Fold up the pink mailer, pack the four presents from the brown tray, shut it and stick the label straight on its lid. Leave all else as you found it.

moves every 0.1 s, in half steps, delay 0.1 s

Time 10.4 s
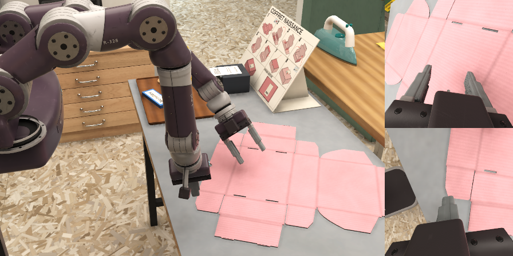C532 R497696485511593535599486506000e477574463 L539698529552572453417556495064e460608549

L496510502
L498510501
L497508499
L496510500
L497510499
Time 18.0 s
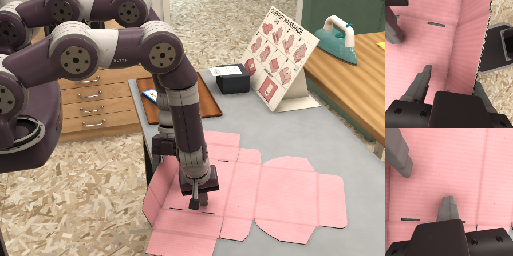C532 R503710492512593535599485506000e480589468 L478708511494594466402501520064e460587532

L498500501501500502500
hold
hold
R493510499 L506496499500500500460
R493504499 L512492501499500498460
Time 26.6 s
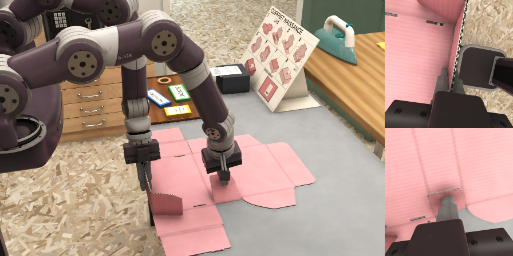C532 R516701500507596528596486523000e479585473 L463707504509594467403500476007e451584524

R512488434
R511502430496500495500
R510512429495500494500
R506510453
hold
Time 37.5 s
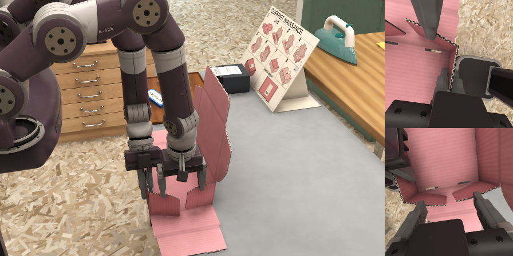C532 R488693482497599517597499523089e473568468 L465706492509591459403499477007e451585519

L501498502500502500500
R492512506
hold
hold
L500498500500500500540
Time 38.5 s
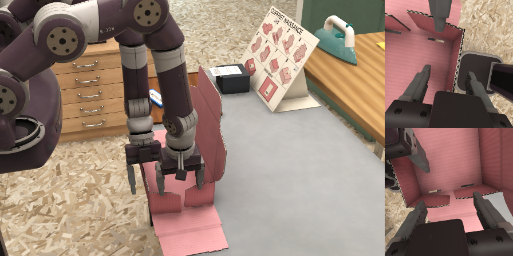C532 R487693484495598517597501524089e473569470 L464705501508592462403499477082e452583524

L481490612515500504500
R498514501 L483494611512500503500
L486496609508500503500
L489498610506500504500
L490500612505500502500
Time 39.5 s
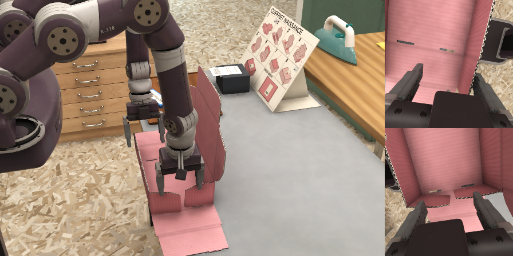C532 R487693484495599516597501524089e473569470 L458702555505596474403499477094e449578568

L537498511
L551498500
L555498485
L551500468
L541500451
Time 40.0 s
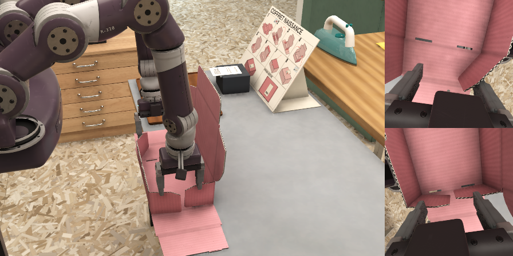C532 R487693484495599516597501524089e473569470 L467702558505597474403499477094e453579568

L529500437
L520498417
L515498406
L508498434
L502498481497500499500
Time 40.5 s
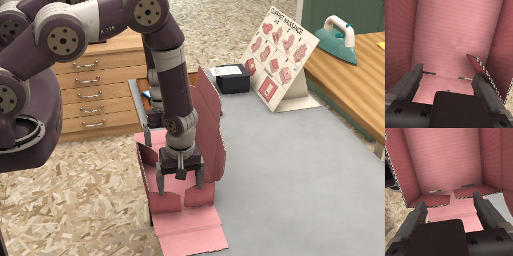C532 R487693484495599516597501524089e473569470 L475703540505597475403499477094e457579552

L493498541489500496500
L486498585482500495500
L480498605478500495500
L483496608477498493500
L491498605474498493500
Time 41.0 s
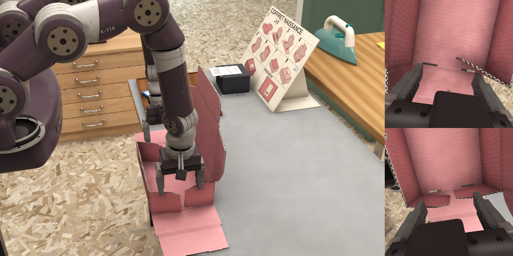C532 R487693484495598517597501524089e473569470 L473702552507593465403499477094e454581566

L497498599472500493500
L504498578476500496500
L514498551482500495500
L528500526487500495500
L541500511490500498500
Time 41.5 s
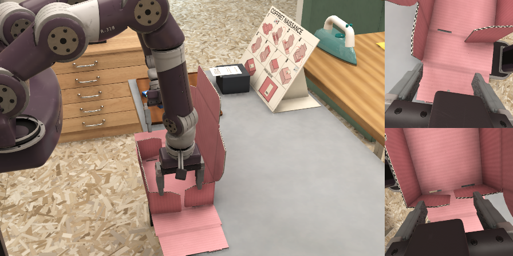C532 R487693484495599516597501524089e473569470 L473702574512583445403499477094e444591588

L538500500495500498500
L528500489496498497500
L519498471
L514498455
L509500454
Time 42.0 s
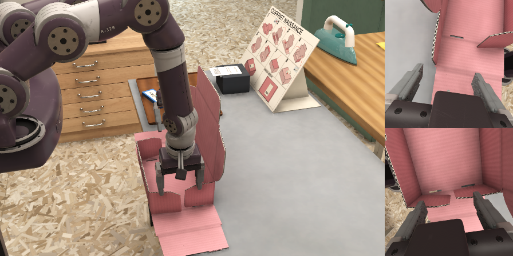C532 R486693484495599516597501524089e473569470 L481702573514579440403499477094e446596587

L499500461503500501500
L484500472508500503500
L470500475515500504500
L459500466522500505500
L455500457530502508500
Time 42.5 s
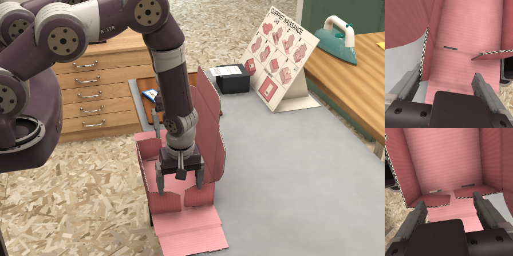C532 R487693484495599516597501524089e473569470 L479702564513583445403499476094e449591581

L463500447531502509500
L480498436529502508500
L504498425523502507500
L520500417518500505500
L528500420511500504500
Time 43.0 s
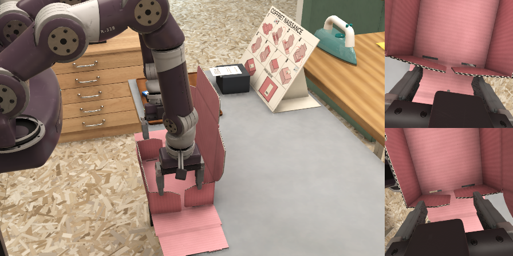C532 R486693484495599516597501524089e473569470 L473702550507594468403500477094e454580563

L530498428508502503500
L530498452
L525500479502500499500
L515500495
L502498499
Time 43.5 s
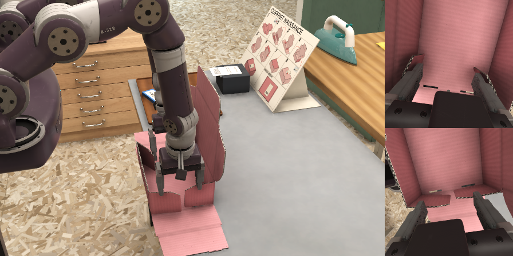C532 R486693484495598517597501524089e473569470 L480703536505597475403499477094e458580548

L471498492
L444498485
L452498488
L480498496
L509484505
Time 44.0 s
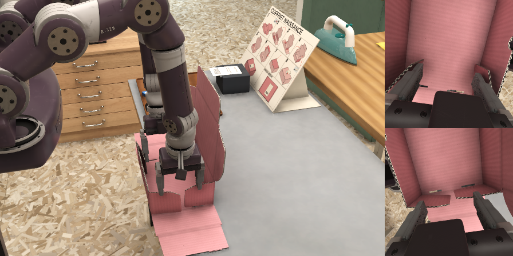C532 R486693484495598517597501524089e473569470 L473702534506597475403500476094e457578546

L521466512
L515454517498500496500
L501446520498500492500
L486428527497500486500
L479416530497502484500
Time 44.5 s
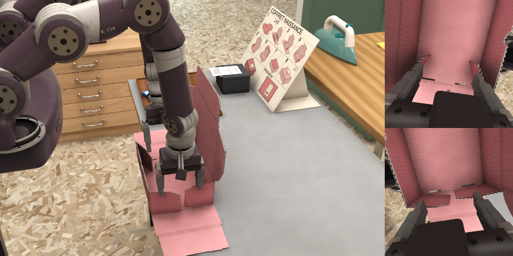C532 R486693484495598517597501524089e473569470 L475693537509596474403502476094e454570549

L484444521497502488500
L493480508
hold
hold
hold
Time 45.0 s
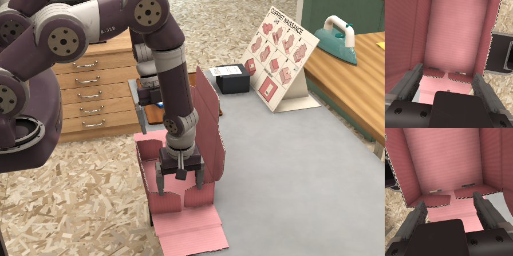C532 R486693484495599516597501524089e473569470 L473682541517595472403510477094e447560553

hold
L502498499
hold
L501500497
hold
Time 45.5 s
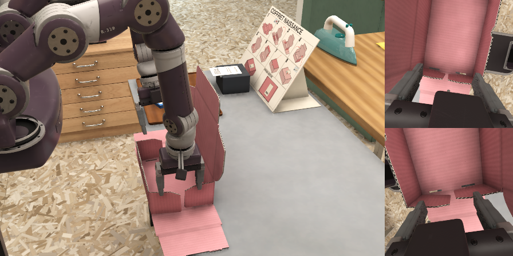C532 R486693484495598516597501524089e473569470 L473682541516595472403510477094e447560553

hold
hold
R498516501 L488500517491480504474
R498518501 L479502535482462509500
L474502544478456509500
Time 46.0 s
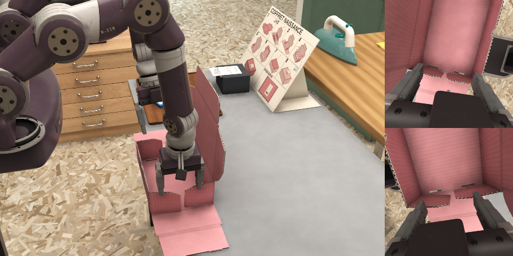C532 R486693484495598517597501524088e473569470 L471682543517594470406507468077e447560555

L474504544478456509500
L474504544478454509500
L476504543478454510500
L476502543478456510500
L474504544478456510500
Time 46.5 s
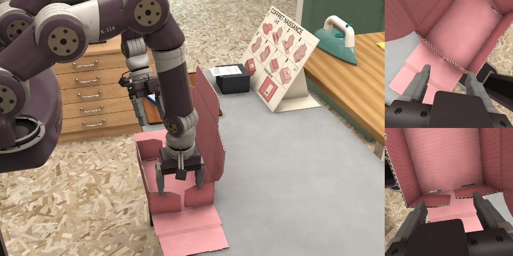C532 R486693484495599516597501524088e473569470 L465683555524588459427489433068e443563572

L475504545479454508500
L475508545479454508500
L474510548478456509500
L473512551478456510500
L473516553478456510500
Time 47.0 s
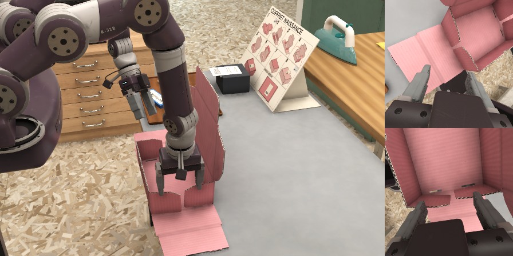C532 R486693484495599516597501524088e473569470 L458685567535581454461468414068e434569588

L470522557478454510500
L468530562479454508500
L465538566479456508500
L463546567480456510500
L465554566482460509500
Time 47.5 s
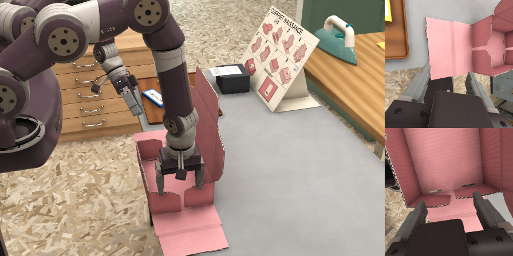C532 R486693484495599516597501524088e474569470 L450693584548575455501448414068e421579604

L474568552487470506500
L483582535494482505500
R500518500 L491596522497492504500
L495600513
L499574503
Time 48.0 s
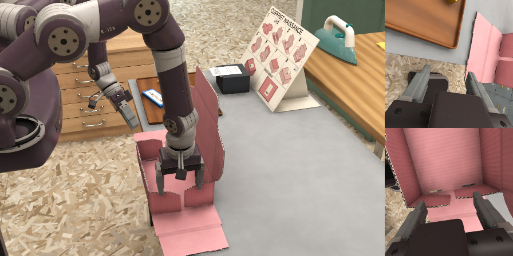C532 R486693484494599516597502524088e474569470 L444714595553573457519440422068e412600612

L502540495
L505518482
L507508472
L506500475
L505490482503500501500
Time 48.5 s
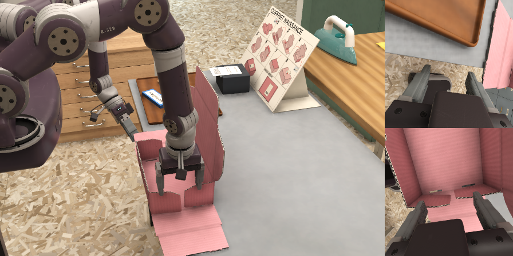C532 R486693484494599516597502524088e474569470 L445723591553574457519441422068e412611611

L504466489507500501500
L503442492510500502500
L504420485512500503500
L506410475515500504500
L509408464516502506500
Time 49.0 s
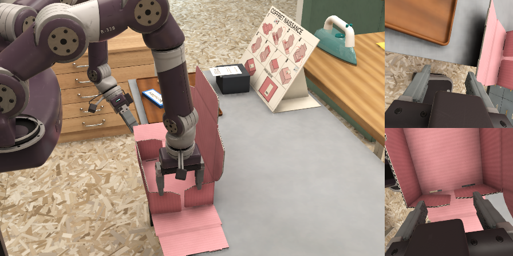C532 R486693484494599516597502524088e474569470 L446709589552578465521448417067e416598610

Re501516506 L511412455518502505500e538400459
L515416444520502504500
L519424438521502506500
L522432436523502507500
L528438438526502507500
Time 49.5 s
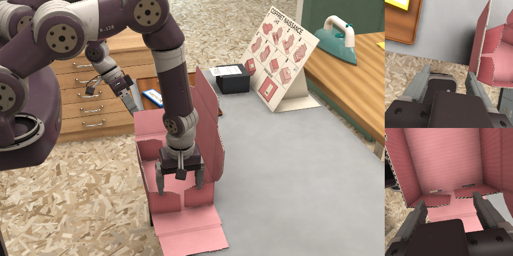C532 R486693484494599516597502524088e474569470 L449688577548586480523465409068e425572597

L537448440528502507500
L547458442527502505500
L561472452522500505500
L576480463520500504500
L585486470517500503500
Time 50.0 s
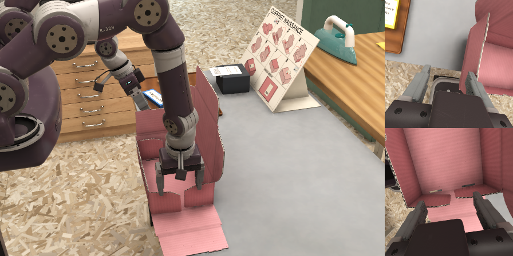C532 R486693484494599516597502524088e474569470 L461677563542591500524489404068e438556566

L584490472515500504500
L574498469510500502500
L560508462507500501500
L541524456
L527540449
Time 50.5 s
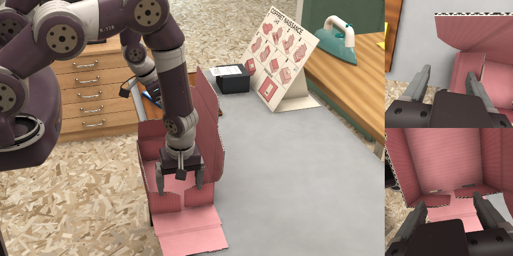C532 R486693484494599516597502524088e473569470 L480677555540591510524500403068e445555548

L514560455
L508576470
L500584487501500502500
L496586502504500503500
L494582514508502503500
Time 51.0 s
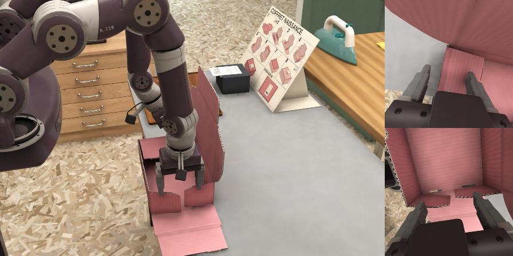C532 R486693484495598516597501524088e473569470 L483695547540591511525501403068e453571540

L491572522512502503500
L494544519
L495516509
hold
hold
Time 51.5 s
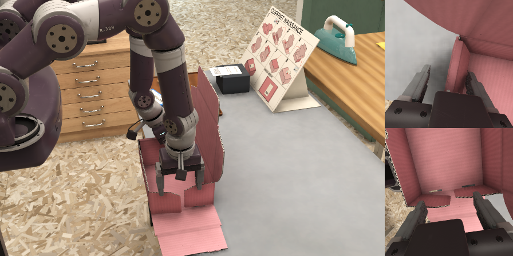C532 R486693484495598516597501524088e473569470 L482707550539591516524507403068e457585540

hold
R499512503 L500500496500502500460
R499508503 L501502493500504500460
R499502503 L501502493502504499460
R498498501 L501502497502502499464
R498494501 L499502498503500501500
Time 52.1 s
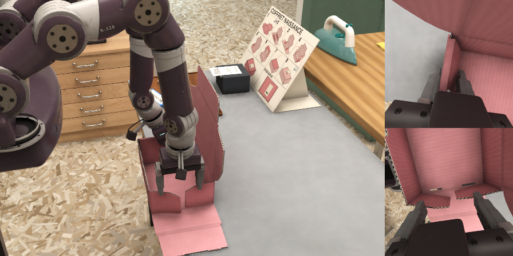C532 R486693484495599516597501524090e473568470 L483707549540591514522505403029e457585540

R500490500 L496502502504500503500
R499486498
R497484499 L495502507505500502500
R498488501
hold
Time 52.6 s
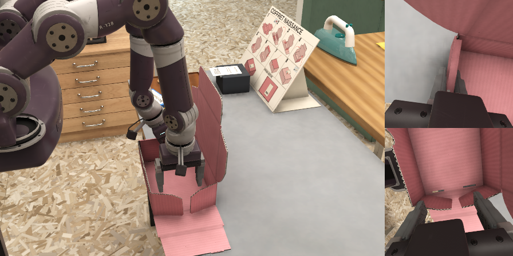C532 R487690484495599516597501524090e472566470 L483707549540591512521503402013e457585541

hold
hold
hold
L496506502505500502506
L496510502503500501500
L496516502
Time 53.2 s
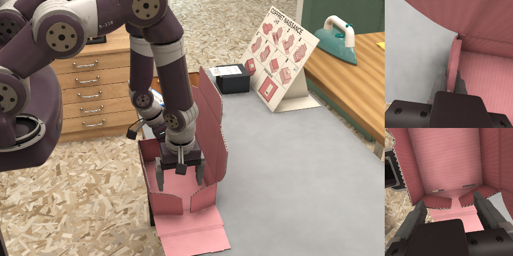C532 R486690484495599516597501524090e472565470 L483707549540591512522503402014e457585541

L496520502501500502506
L496520502501500502506
L498518501
L498518501502502499500
L498516501499502498500
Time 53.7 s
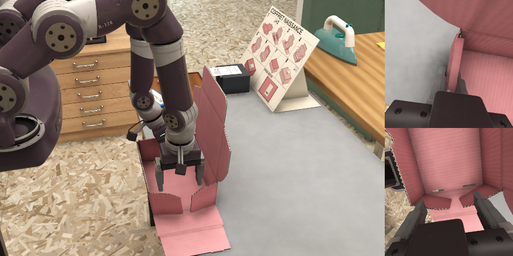C532 R486690484495599516597501524090e472565470 L482709549539591511522502403014e457587542

L498516501
hold
hold
R515502462504500500504 L498508501501502497490
R528506424512502501500 L498504501
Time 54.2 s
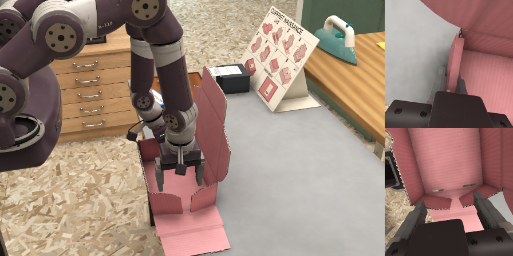C532 R487690484495598516597501524091e472566470 L482709549539592510522501402014e457587542

R530508419512502501500 L498502501
R521508439509500500500
R511516463504500500500
R505526482
R499540498500500500500
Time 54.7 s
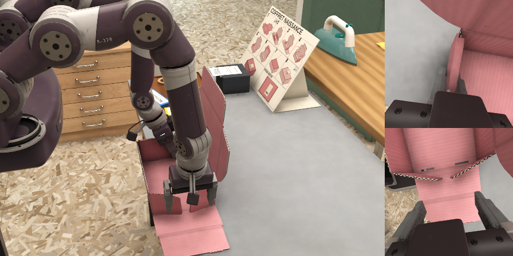C532 R493694468494597525597500523094e477570453 L482709549539592510522501402013e457587543

R496546506
R495536513
R493520523
R489506550
R485500579
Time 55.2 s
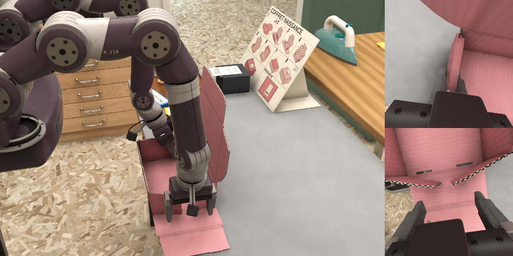C532 R492702471494597525597500523094e479578455 L482709549539592510522501402013e457587543

R480498596
R480498601
R484498590
R489498570
R501498544
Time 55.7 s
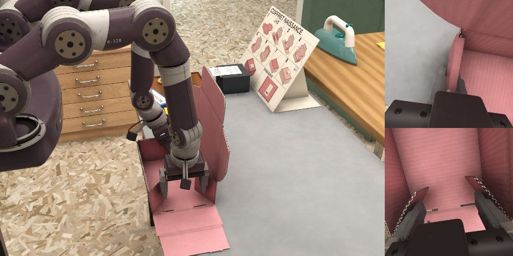C532 R488702494494597524597501523094e475579473 L482709549539592510522501402013e457587543

R510498524
R510498511
R499498503
R467500492
R439500485
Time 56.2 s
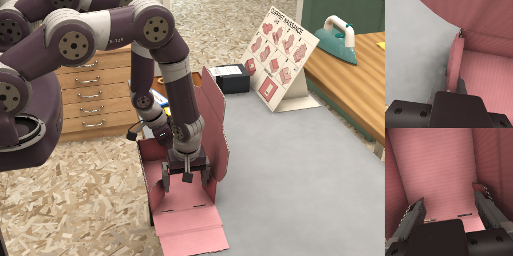C532 R489702499494597525597500523093e474579478 L482709549539592510522501402013e457587543

R451500486
R481496494
R509482500
R524466499502500499500
R521454492503500496500
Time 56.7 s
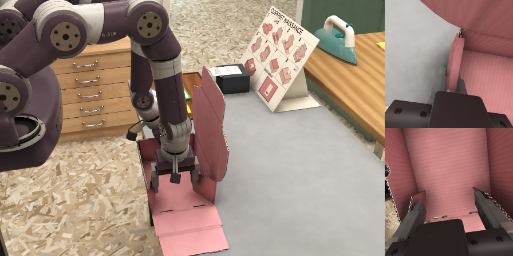C532 R484700497494597525597500523093e472577477 L482709549539592510521501402013e457587543

R506446481505500493500
R497426470508500489500
R492416461510500488500
R493442472507500492500
hold
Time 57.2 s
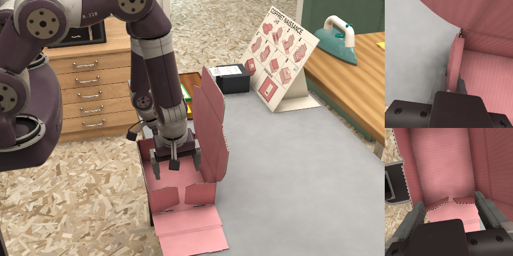C532 R485682491503595532597490523094e466562468 L482709549539592510521501402013e457587543

hold
hold
hold
hold
hold
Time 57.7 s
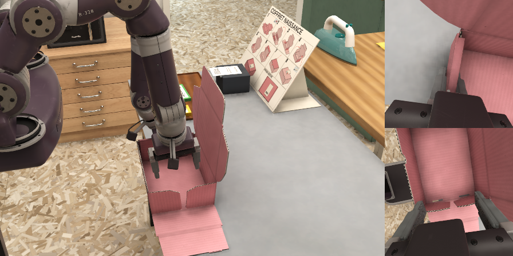C532 R485682490503595532597490523094e465560467 L482709549539592510521501402013e457587543

R498500481508518507474
R496502460514536515500
R497504448516544519500
R498504450515544517500
R496504451515546517500
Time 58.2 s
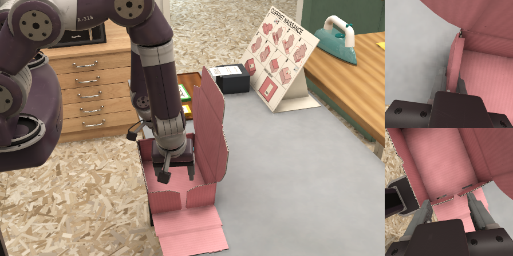C532 R485683482502592540600499497068e468561459 L482709549539592510521501402013e457587543

R497504453516544519500
R497504453516544519500
R498504450516546519500
R498506450515546517500
R499508447515544517500
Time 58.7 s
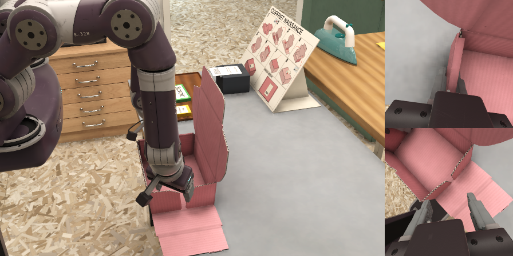C532 R484684469506585552589519458068e471565442 L482709549539592509521501402013e457587543

R498510445514544520500
R499512443514544520500
R498518441515546517500
R498522436515546517500
R497530430513544518500
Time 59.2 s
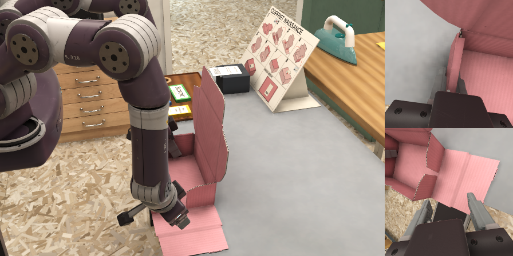C532 R484688454515579560560540431068e471572424 L482709549539592509521501402013e457587543

R499538425513544518500
R499546425515542517500
R500554427514540515500
R499570443508530512500
R501582462503518507500
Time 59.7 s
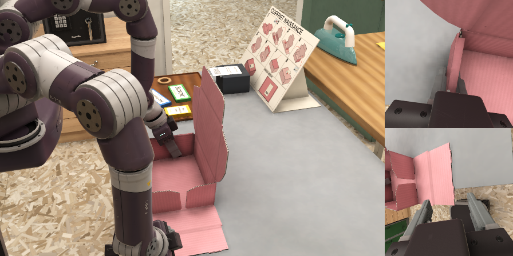C532 R485700435526573563524558422068e466586403 L482709549539592509521501402013e457587543

R502596477
R503598488
R499574498
R498538505
R494514516
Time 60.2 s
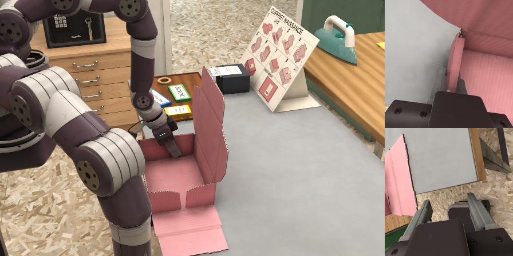C532 R485722430527573563519560422068e464609398 L482709549539592509521501402013e457587543

R493504526
R493498526
R494490519497500499500
R494466512495500498500
R497438508490500498500
